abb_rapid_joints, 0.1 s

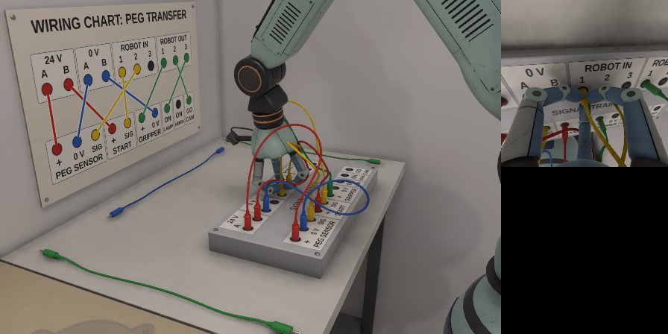R joints 23 25 108 -13 43 113, 385 -229 53, -13 -18 -98, -57 -79 22, 8, tips 0 -12 132, 10 6 131, -10 7 131. Torso joints 255. Base. Camera 139 612 436, 33 -87 -36, -94 -35 -1
MoveAbsJ [23.0,24.8,107.7,-13.0,42.8,112.7], vmax, fine, tool0;
g_MoveTo 7.5;
Set_thumb [0.0,-12.0,132.3];
Set_index [9.5,5.9,131.4];
Set_middle [-10.2,6.6,131.3];
Set_torso [254.9];
Set_base [0.0,0.0,0.0];

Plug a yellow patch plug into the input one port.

MoveAbsJ [23.1,24.5,107.7,-13.2,43.2,112.8], vmax, fine, tool0;
g_MoveTo 0.0;
Set_thumb [0.0,-10.0,128.8];
Set_index [6.0,3.9,127.0];
Set_middle [-6.2,3.5,126.9];
